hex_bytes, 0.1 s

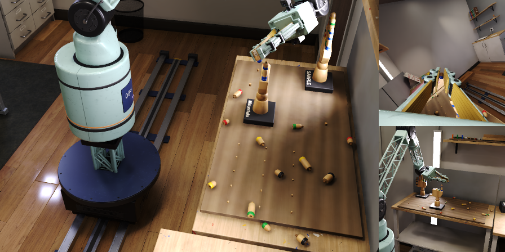R 205 620 1088, -61 7 -79, -62 58 52, 13. Base. Camera 917, 0 64 77, 100 0 0

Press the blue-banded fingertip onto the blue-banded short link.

7FE8137659278446C2FFC800800800
